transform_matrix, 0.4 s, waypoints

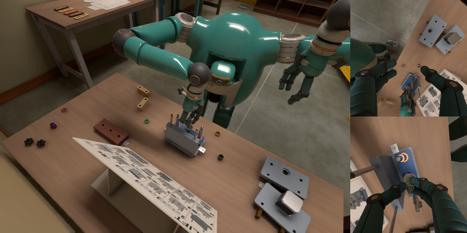R 395 -68 133, 0 -1 -100, -88 47 0, 6, tips 0 -12 144, 12 10 146, -12 13 146. L 319 224 333, 0 0 -100, 98 21 -1, 50, tips 0 34 146, 12 -33 147, -12 -33 146. Base. Camera 851 4 682, -63 -19 -75, -34 94 6
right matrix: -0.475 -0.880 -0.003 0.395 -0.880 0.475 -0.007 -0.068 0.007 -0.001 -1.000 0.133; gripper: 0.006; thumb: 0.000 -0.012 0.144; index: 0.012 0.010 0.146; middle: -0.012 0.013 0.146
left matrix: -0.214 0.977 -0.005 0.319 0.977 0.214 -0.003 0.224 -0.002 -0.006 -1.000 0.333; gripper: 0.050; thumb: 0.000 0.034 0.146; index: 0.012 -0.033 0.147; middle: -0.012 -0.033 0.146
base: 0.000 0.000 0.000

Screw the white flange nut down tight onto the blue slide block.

right matrix: -0.977 -0.212 0.000 0.394 -0.212 0.977 -0.005 -0.068 0.001 -0.005 -1.000 0.129; gripper: 0.000; thumb: 0.000 0.000 0.138; index: 0.012 0.003 0.143; middle: -0.012 0.000 0.141
left matrix: -0.214 0.977 -0.006 0.320 0.977 0.214 -0.003 0.224 -0.002 -0.006 -1.000 0.333; thumb: 0.000 0.033 0.145; middle: -0.012 -0.032 0.146
